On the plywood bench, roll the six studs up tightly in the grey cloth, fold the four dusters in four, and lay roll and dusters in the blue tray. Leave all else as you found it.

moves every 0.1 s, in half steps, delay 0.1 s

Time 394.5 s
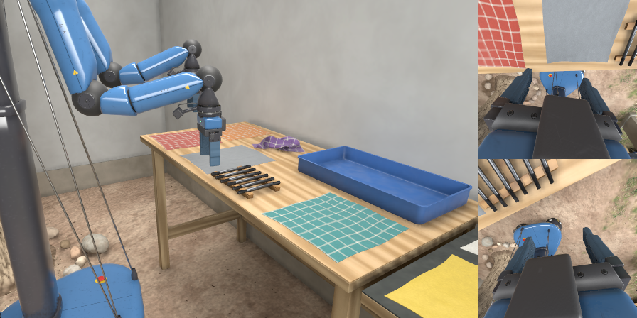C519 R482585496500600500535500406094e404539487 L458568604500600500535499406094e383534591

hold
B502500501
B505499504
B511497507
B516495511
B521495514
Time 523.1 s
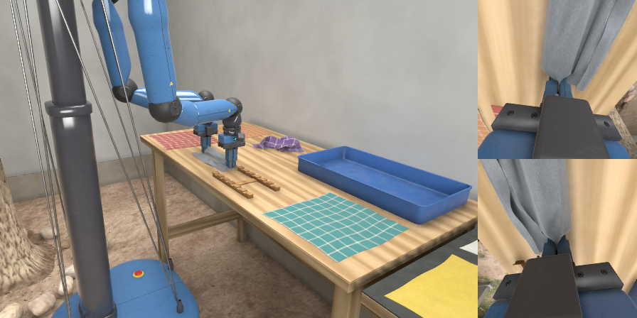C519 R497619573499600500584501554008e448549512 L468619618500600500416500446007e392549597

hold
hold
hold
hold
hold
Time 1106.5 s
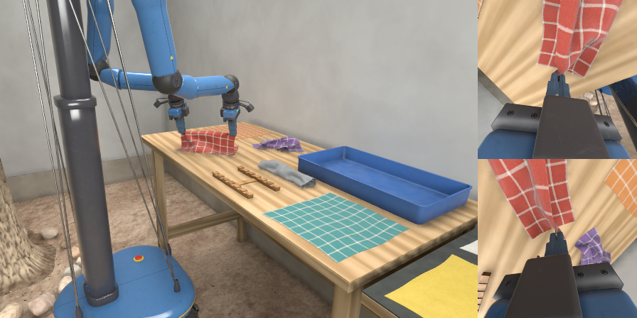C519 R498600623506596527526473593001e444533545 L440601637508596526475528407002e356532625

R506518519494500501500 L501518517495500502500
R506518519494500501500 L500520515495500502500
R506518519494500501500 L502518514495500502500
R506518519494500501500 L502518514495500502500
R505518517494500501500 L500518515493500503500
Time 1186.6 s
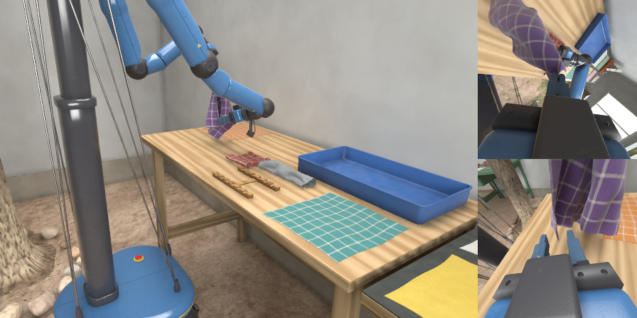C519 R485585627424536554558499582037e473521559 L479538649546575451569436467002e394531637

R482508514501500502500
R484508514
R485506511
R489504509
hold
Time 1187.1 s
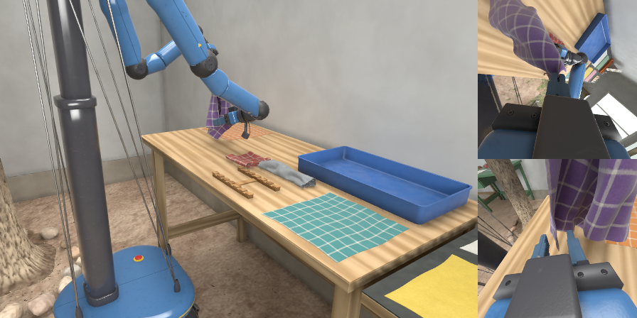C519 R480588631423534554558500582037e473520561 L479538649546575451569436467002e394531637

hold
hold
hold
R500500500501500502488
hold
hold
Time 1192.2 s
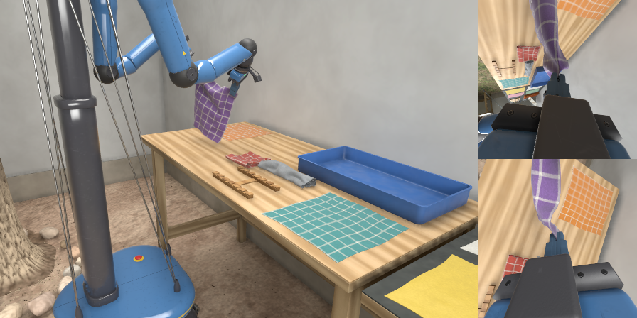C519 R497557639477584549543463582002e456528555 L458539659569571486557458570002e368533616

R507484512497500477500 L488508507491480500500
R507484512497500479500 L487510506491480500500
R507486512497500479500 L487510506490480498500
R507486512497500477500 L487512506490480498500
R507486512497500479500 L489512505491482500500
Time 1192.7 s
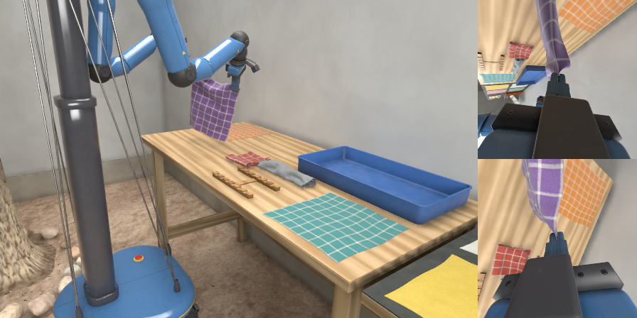C519 R499553642495588547535458584002e454528557 L454541661572569493542465583002e363532610

R506486513497500479500 L489510505493482499500
R505488511497500479500 L489510505493484499500
R505488511498500481500 L491510504493486499500
R505490511499500483500 L493510503493486499500
R504490509498502486500 L493510503495486498500
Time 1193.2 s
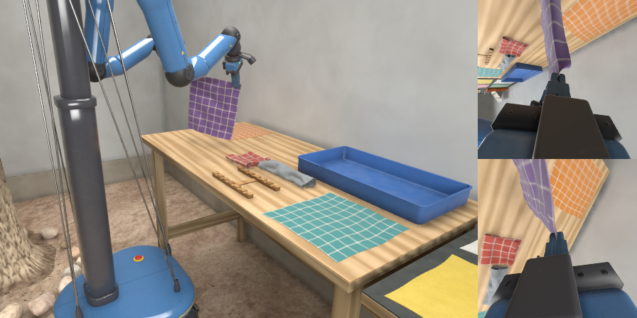C519 R501549645512589544526454585002e452528559 L451544662573568499528471592002e359530605

R503492507498500486500 L493508503495488498500
R503492507499500487500 L493506503495490498500
R502494505498500490500 L495506502497492499500
R502496505499500492500 L496506502497494499500
hold
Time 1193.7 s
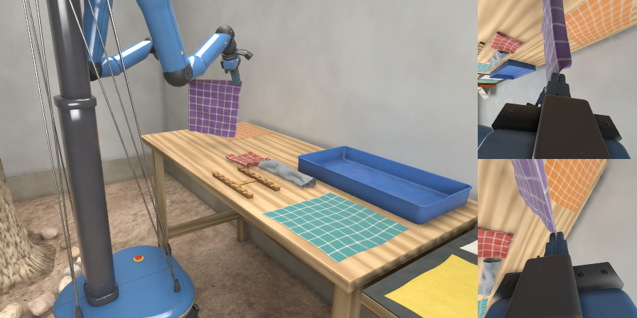C519 R502547648524587543521453586002e450528560 L450547663574567504518475595002e357529602

L498500501500498500500
hold
R502498499
hold
hold
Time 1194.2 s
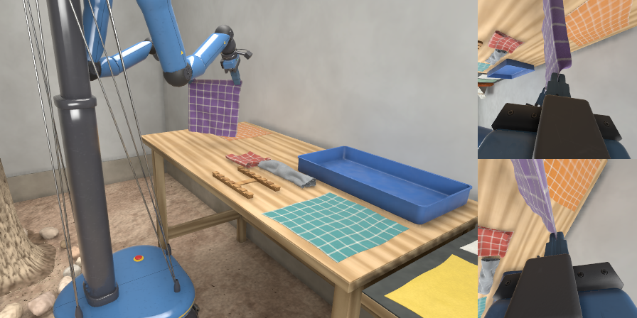C519 R502547648525587542520452586002e450528560 L449547663574567504516476596002e357529601

hold
hold
hold
hold
hold
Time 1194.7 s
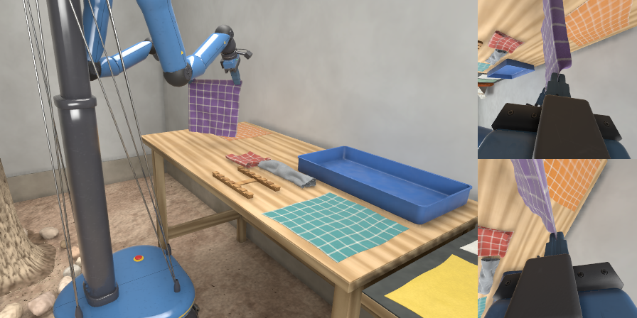C519 R502547648525587542520452586002e450528560 L449547663574567504516476596002e357529601

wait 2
R499500498500504500500 L500500500498500501500
R498500495500506500500
R498500490501508502500 L501500502497498499500
R498500486502508504500 L502498504497498499500
R497500484502510504500 L504498505496500500500
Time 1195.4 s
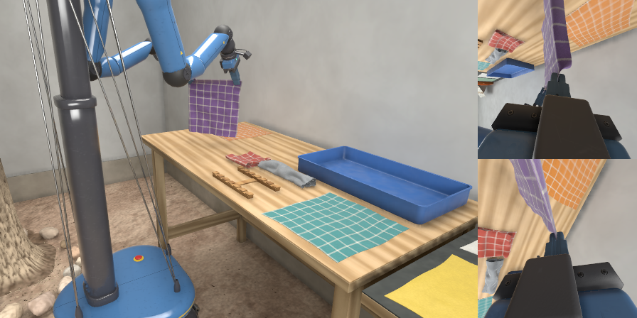C519 R502547647526587542524452585002e450528560 L450547663574567504516477596002e357529601

R496500482500512504500 L504498505
R496498482501514506500 L505500507496500500500
R496500480502514505500 L507500506496498500500
R495500478502514505500 L508498508496498500500
R494500476502516505500 L508498508496500500500
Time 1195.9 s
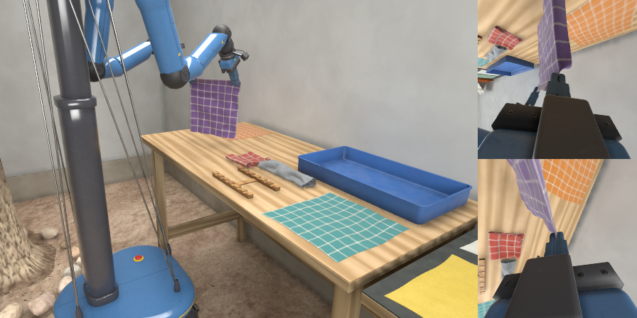C519 R501547641526588540537453580002e448530557 L451547665575566501515481597002e359530604

R493500475501518506500 L509500505496500500500
R491500475501518508500 L511500506494498501500
R491500475501518508500 L512498508494498501500
R491500474503520507500 L511498506493500499500
R488500473503520507500 L513500505493500499500
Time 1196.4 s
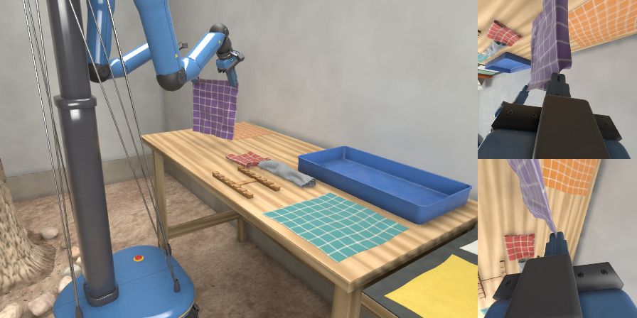C519 R499547635527589537553454571002e446531553 L454547667575566498515487598002e363532608

R486500473501520506500 L514500507494498501500
R486500473501522506500 L515498504494498501500
R487500475503522507500 L517498504493500499500
R485500476503522507500 L517498504493500499500
R485500476501522508500 L517498504493498499500
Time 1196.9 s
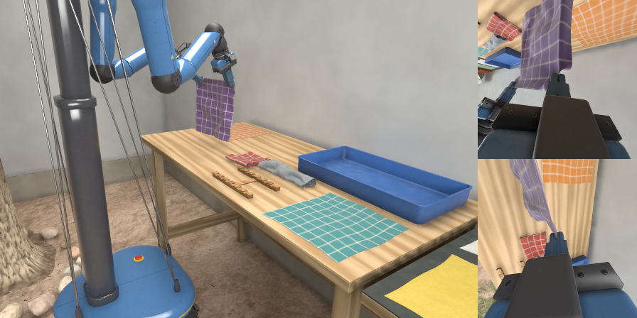C519 R495547627528590534570457557002e443532548 L459547668575565494514493599002e366533612

R483500477501522508500 L519500503494498501500
R483500477503522507500 L521500502494498501500
R481500478502522505500 L521498502493500499500
R481500478502520505500 L520498500493500499500
R482500479503520507500 L519498498494498501500
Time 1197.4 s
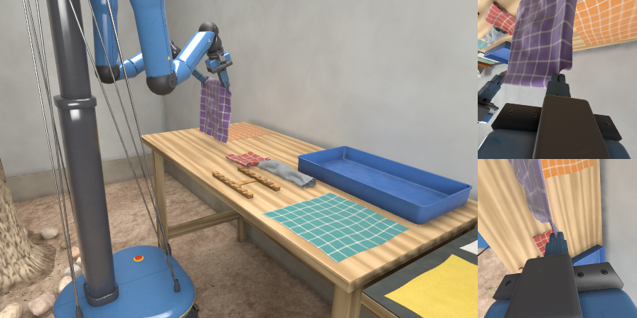C519 R490547621529591530583461540002e440533543 L464547669576565490513499599002e369533617

R483500481503522507500 L519500498494498501500
R481500482502522505500 L521500497493500499500
R482500484502520505500 L521498497493500499500
R483500486502518505500 L518498496
R483500486502518505500 L518498496496498500500
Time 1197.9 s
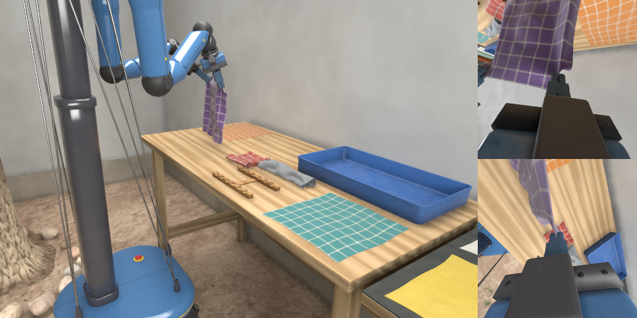C519 R485547616529592527591465522002e437534539 L470547668576564487513506599002e373534621

R483500486502518504500 L520498496493498499500
R484500488502518504500 L517500495493500499500
R486500489502516504500 L515500495496500500500
R487500490502516504500 L515498495496498500500
R488500492502514504500 L514500496496498500500
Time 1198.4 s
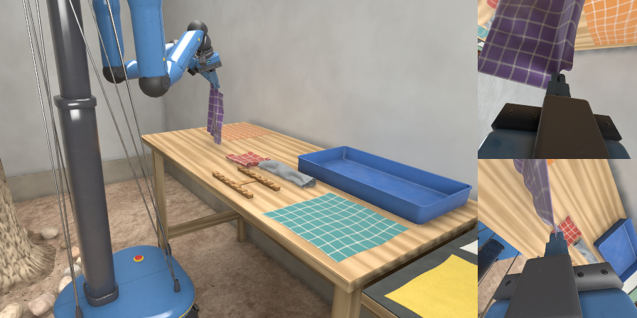C519 R481547613530592524594468506002e435534536 L475547667576563484512510599002e375534623

R488500492502512504500 L512500497496498500500
R488500492502512504500 L512498497
R489498494501510502500 L511498495498498501500
R491498495501508502500 L507498497496498500500
R494500496501508502500 L506498499
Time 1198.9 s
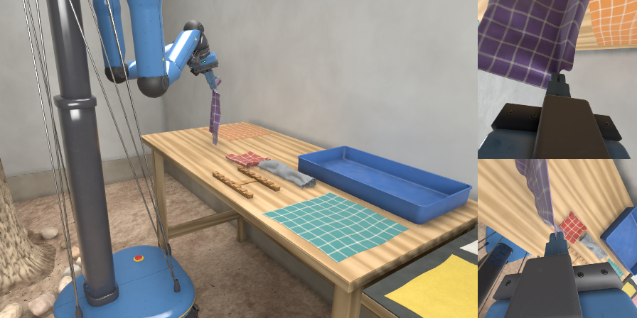C519 R478547611530593522595470495002e435534535 L478547665576563482512514598002e376534625

R497500497
L501500502
hold
hold
hold
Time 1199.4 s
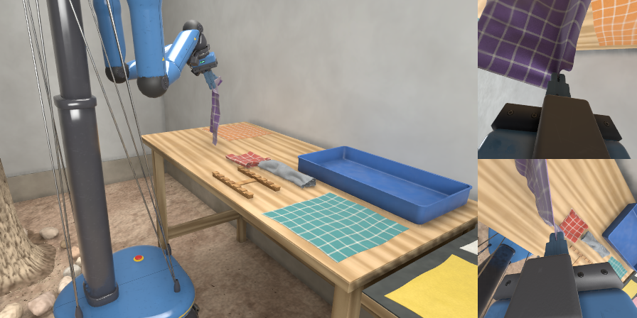C519 R477547611530593522595471492002e434534535 L479547665576562482512515598002e377534625

hold
hold
hold
hold
hold
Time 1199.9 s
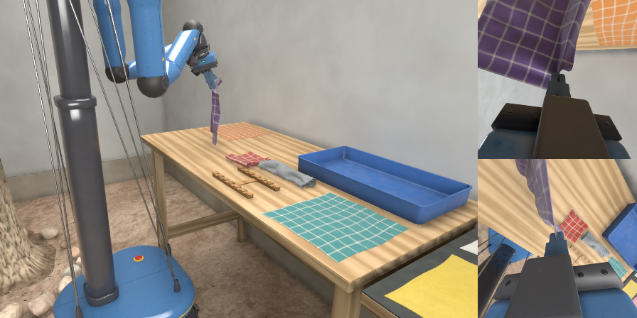C519 R477547611530593522595471492002e434534535 L479547665576562482512515598002e377534625

hold
hold
hold
hold
hold
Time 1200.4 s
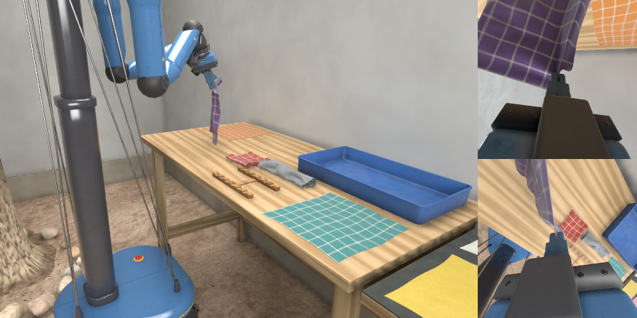C519 R477547611530593522595471492002e434534535 L479547665576562482512515598002e377534625

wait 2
R499504498 L499504503
R499510498 L499512503501500502500
R497516499499500503500 L497516503
R497518499 L497518503502498504500
R497520499499500503500 L496522502
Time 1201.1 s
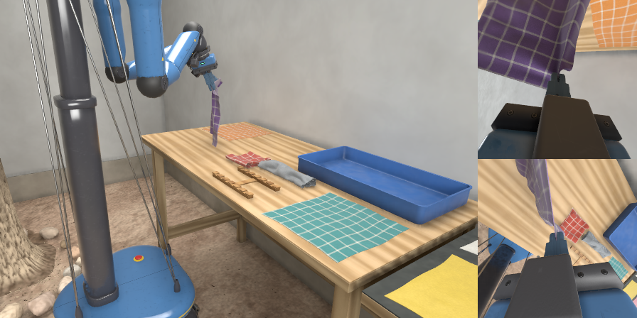C519 R477549611529593521596472492002e434534534 L479549665576563481512515598002e377534625

R497522499499498503500 L496524502502498504500
R497522499499498503500 L496524502502498504500
R495522498500500504500 L496524502502498504500
R495520498 L495524502503498503500
R496518500499500503500 L495522502503498503500
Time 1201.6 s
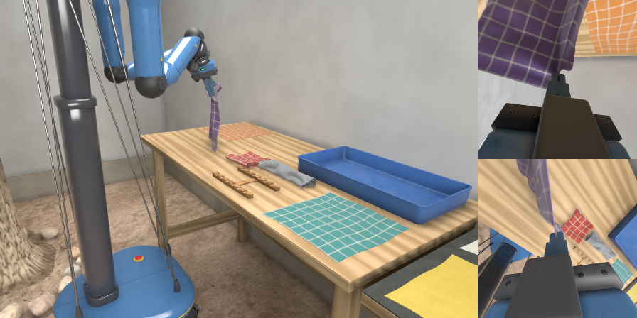C519 R476555611527594521596474493002e433534532 L478555665574565483511514598002e376534624

R496516500 L494518501502498504500
R496514500499500503500 L494514501502498504500
R494510501 L495510502502498504500
R493508499499498503500 L492508501502500504500
R488506499 L489506500503500503500
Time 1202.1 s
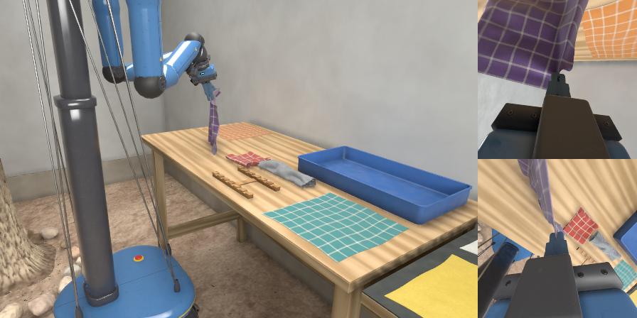C519 R475559611525595520597476493002e433534531 L477560665572568485509512599002e375534623

R487506499498500501500 L487506501503498503500
R485504500498500501500 L486504502502498504500
R485504500499500503500 L484504503502498504500
R483504501499500503500 L483504501
R482504499496500502500 L483504501503498503500
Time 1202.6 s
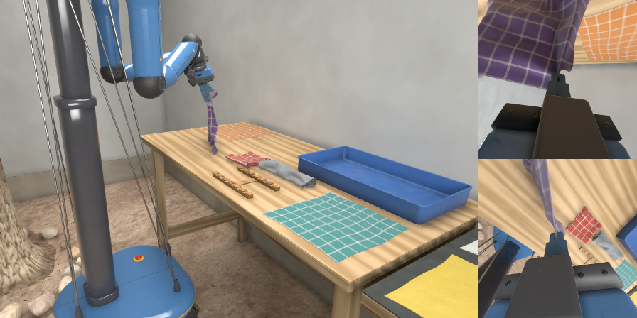C519 R471561611524595519597477493002e433534530 L473562665570571487509510599002e373534621

R482504499 L481504502
R480504500499500503500 L481504502502500504500
R480504500 L482504504502498504500
R483506501499500503500 L484506503502498504500
R483508501497500503500 L483508501502498504500
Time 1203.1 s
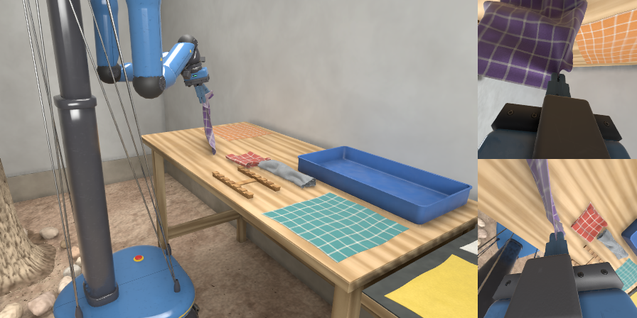C519 R466562612522596518597478494002e433534530 L468563665568573489508508599002e370534619

R482508499497500503500 L482510499502498505500
R480510500498500505500 L480510500502500505500
R478512501 L479512503502500505500
R478514501500500504500 L479514503502498505500
R478516499499500507500 L478516501502498505500
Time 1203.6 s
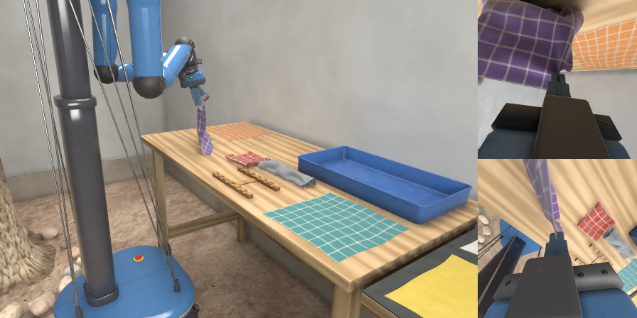C519 R462564612519597516598481494002e433534529 L464565665565575490507507600002e368533617

R478518499497500508500 L478516501503498507500
R477518502499498507500 L477518503503498507500
R477518502499498507500 L477520502503500507500
R476520500500500509500 L477522502501500508500
R474520500500500509500 L477520502501498508500
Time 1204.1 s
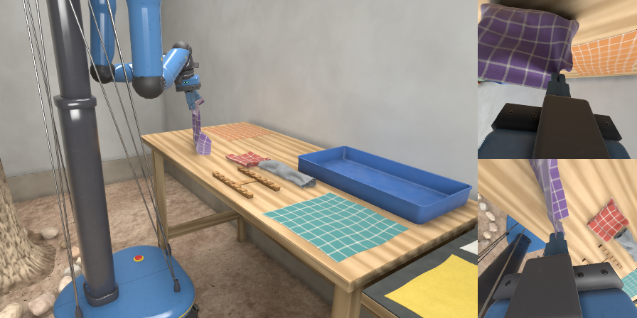C519 R455570612513598514599487495002e433534528 L457571666560580493506504600002e365533614

R474520500497500508500 L475520502503498507500
R476522500497500508500 L475522502503500507500
R477522502500500509500 L477522502501500508500
R477522502500500509500 L476522500501498508500
R476522500498498510500 L477524502501498508500
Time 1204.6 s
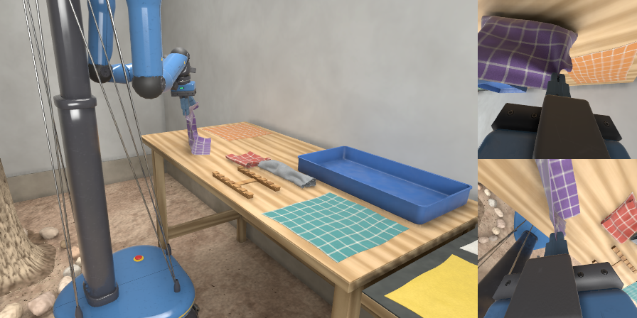C519 R448576613505599513600495495002e433534528 L450577666554584495506503600002e364532612

R476522500498498510500 L477522502501500508500
R478520501500500509500 L478522501503500507500
R478520501500500509500 L478522501503498507500
R478520501500500509500 L478520501501498508500
R480520500499500507500 L481518502501500508500
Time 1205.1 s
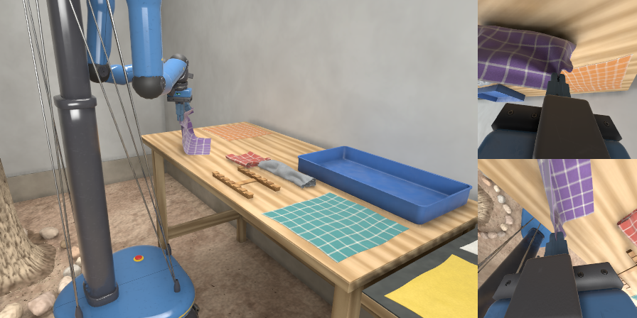C519 R442582613497599511600503496002e433534528 L444583666547588497505501600002e362532609

R482518499499500507500 L481518502501500508500
R483516501499500507500 L483518501502498505500
R483516501499498507500 L486516502502498505500
R485514500501498506500 L486514502501500506500
R487514501501500506500 L487514499500500504500
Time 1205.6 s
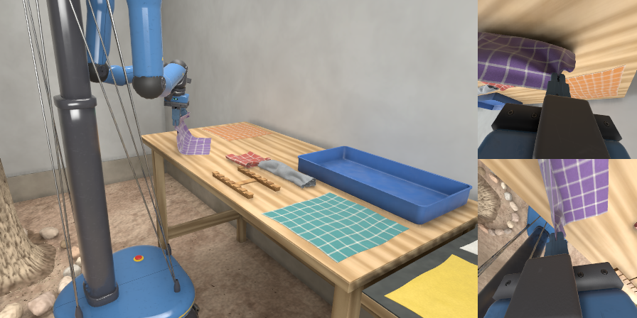C519 R437587613490599510599510496002e433534528 L439588667542591499504500600002e361531608

R489512500 L489512500502500504500
R491510500500500504500 L492510501502500504500
L494504501
hold
L500500500
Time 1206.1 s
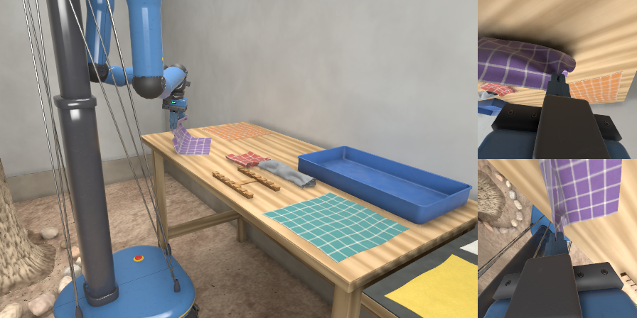C519 R434590613486599510599514496002e433534528 L437591667539592499505500600002e361531608

hold
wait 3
R505502502499498498500 L503502501500498500500
R510506502 L505504502501496502500
R515508504497496499500 L511506504499496503500
R519510505497496497500 L515508504499496503500
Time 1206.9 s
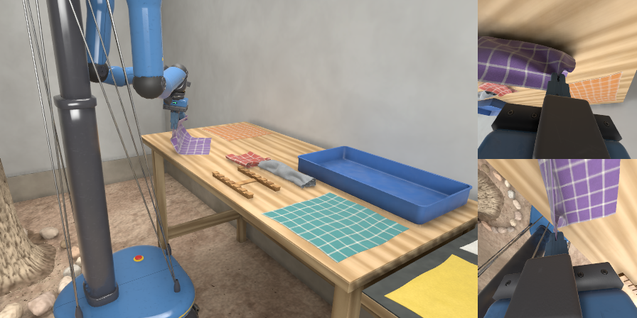C519 R435591613487599510599513497002e433534529 L437592667538593499503499600002e361531608

R522512506498496496500 L515510504500494504500
R525514507498494496500 L515510504500494504500
R525514507496494495500 L517512504502496504500
R524514505496496495500 L518512505502496504500
R524514505498498495500 L517512504500496504500
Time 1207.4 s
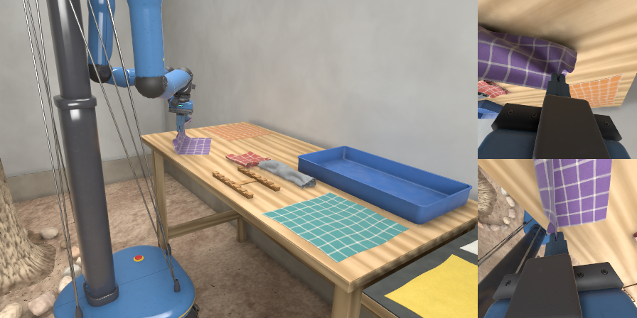C519 R442595615490599506599510502002e434534533 L441595668535594501499500600002e364532613

R523514503498498495500 L517512504500498504500
R521514502498498495500 L517512504500500504500
R521514502498500495500 L516512502500500504500
R519514503498500495500 L518514501500500504500
R518514501497500493500 L518514501500498504500
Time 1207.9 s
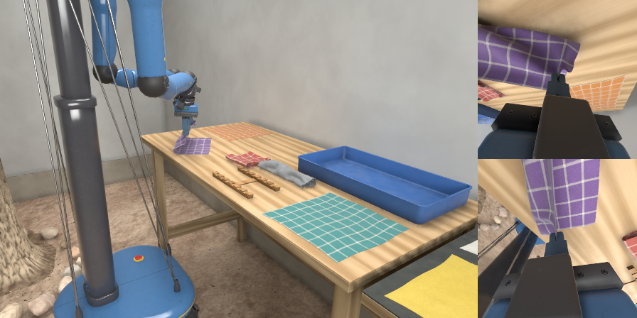C519 R448599616495600503600505503002e434534536 L446598669530595501498500600002e368533617

R517514499499500492500 L518514501500498504500
R517514499500500491500 L519514498500500504500
R519514498499500492500 L520514500501500506500
R517516499499500492500 L520514500501500506500
R518514501499500492500 L518514501500500504500
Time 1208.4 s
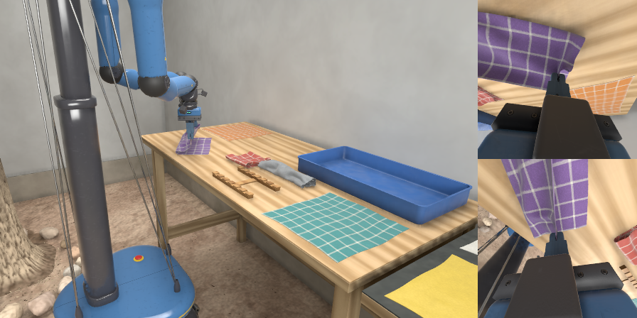C519 R453603616502600502600498503002e435534538 L451603669525597501497500600002e373534622

R516514502499500492500 L517514499500500504500
R516514502499500492500 L517514499501500506500
R515516500498500495500 L516514502501500506500
R517514499498500495500 L516514502499500507500
R517514499497500493500 L515514500499500507500
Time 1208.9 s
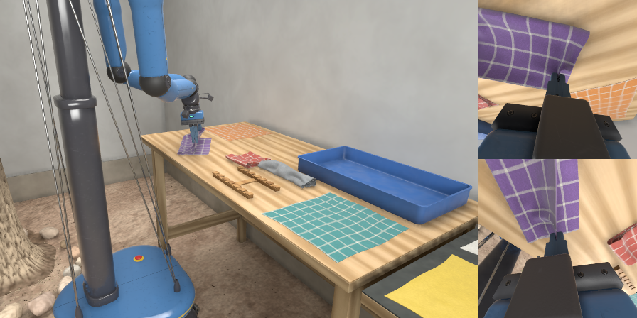C519 R457607616509600500600491503002e435534540 L456607669520598501497499600002e379534626

R516514502497500493500 L515514500501500506500
R514516503497500493500 L515516500501500506500
R513514501498500495500 L516514502501500506500
R514514498498500495500 L513512501501500506500
R513514499498500495500 L513512499500498504500
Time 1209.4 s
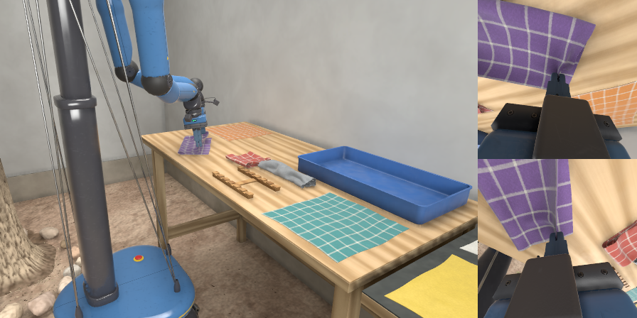C519 R462612616515599497599485503002e436533543 L461611669513599501498499600002e386533630

R512512501 L513512499500498504500
R512510501500500496500 L512512501500500504500
R511512500500500496500 L509510500499500507500
R509512500500500496500 L511510500
R509510500500500496500 L509510500500500504500
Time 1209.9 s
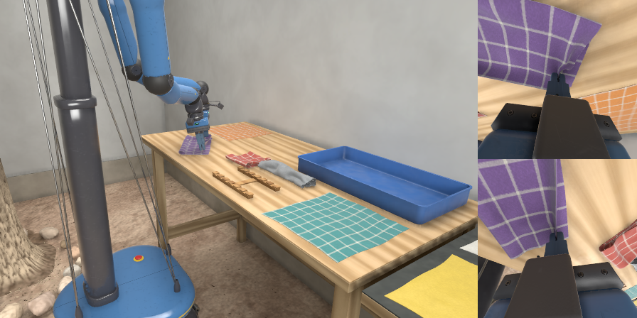C519 R465615616518598496598482503002e437533545 L464615669509600501497499600002e392532633

R508506499 L506508499500500504500
R506504499 L504506500
R502504499499500498500 L503502501501500502500
R500502500
L500500500
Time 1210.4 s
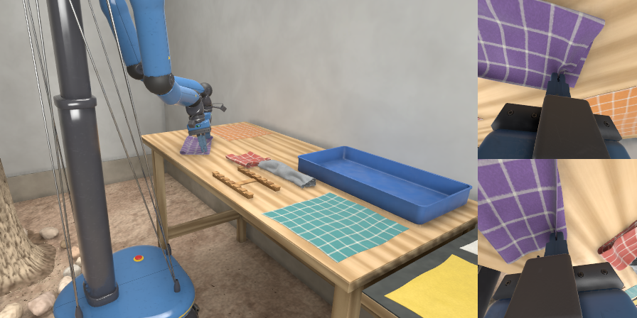C519 R467617617521598496598479503002e437533546 L466617670505600500497500600002e396531635

hold
hold
L500502500
R500502500 L500504500
L500506500
R500502500500500500510 L500506500500500500510
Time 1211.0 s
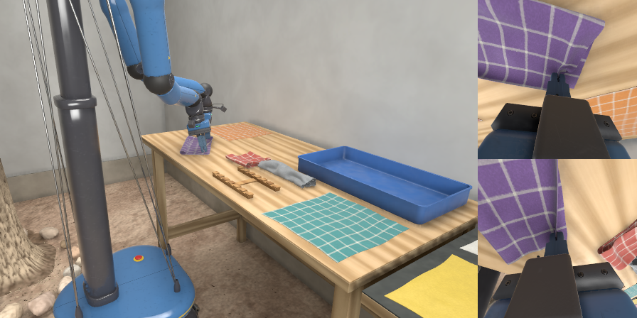C519 R467617617521598496598479503002e437533546 L466617670504600501497500600002e397531635

R502502499500500500506 L501502502500500500505
R504502500500500500515 L500500504500500500516
R509502500 L500500509
R512500501500500500524 L500500511500500500522
R512498501 L501500513
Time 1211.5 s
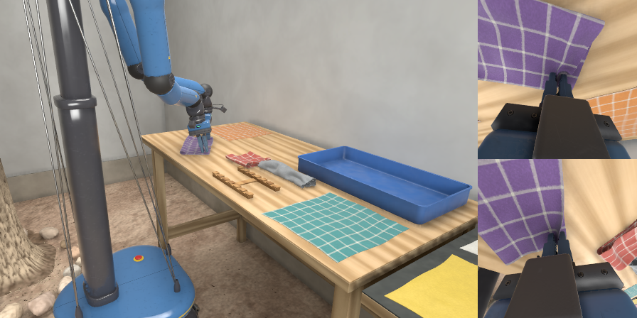C519 R468618616521598496598479503016e437533546 L466618671504600501497500600015e397530635

R513500499500500500505 L499500513500500500509
R513498499 L499498512
R513498499 L500498509
R512494501 L501496506
R512492501 L499492503
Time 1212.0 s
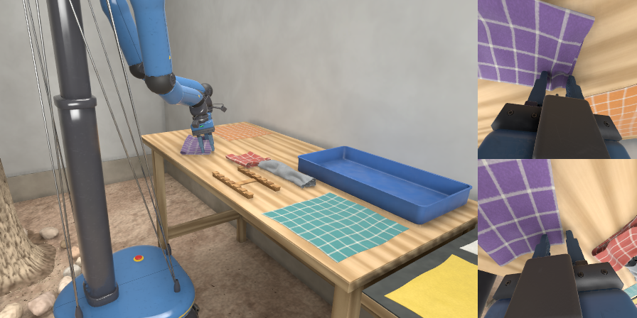C519 R471617617521598496598479503034e438533547 L466618674505600500497500600038e398530637

R511486500 L499486503
R510482498 L499482503
R510480498 L499478503
R509480500 L498478501
R507482501 L500480500
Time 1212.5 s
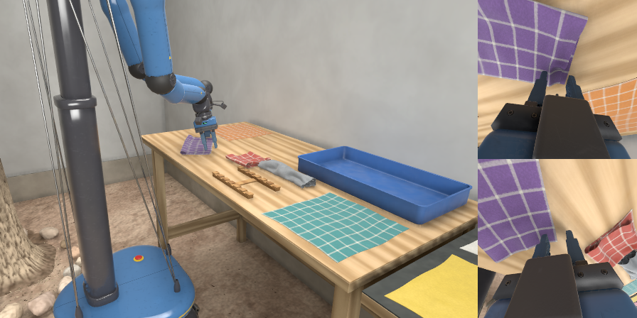C519 R474614617521598496598479503034e438533546 L466615675504600500498500600038e397530636

R505486502 L501484502
R503492501
R502496499 L500498500
hold
hold
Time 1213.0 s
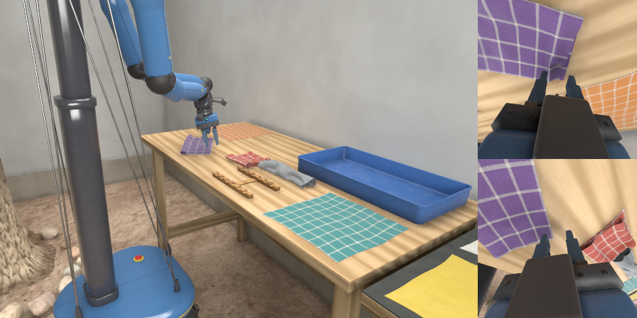C519 R476610617521598496598479503034e438533546 L466611675504600500498500600038e396531636

hold
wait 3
Re498510496 L500498500e497510497
Re498518495 Le495518498
Re497522493 Le494524496
R500498500e498524495 Le494524496
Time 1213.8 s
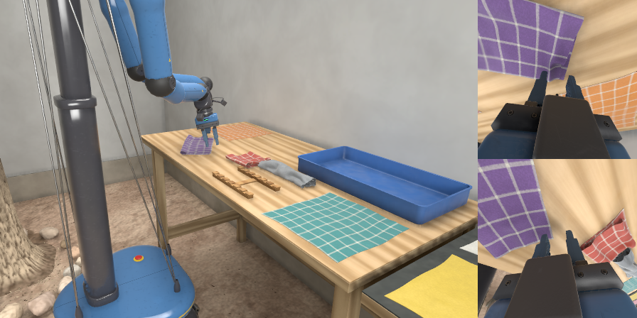C519 R476610617521598496598479503034e438535546 L466610675505600501498500600038e396533636

R500498500e498528495 Le494528496
Re498532495 Le495532498
Re498534495 L500498500e495536498
Re498538495 Le497538497
R500500500500500500500e498540496 Le497540499
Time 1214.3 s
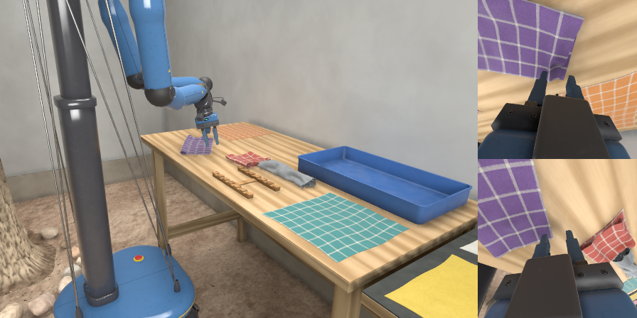C519 R476610617521598496598479503034e438543544 L466610675505600501498500600038e394541635

Re498540496 Le497542499
R500498500e499540498 Le500540500
Re500540500 Le500540500
Re501540502 Le500540500
Re501540502 Le503540501
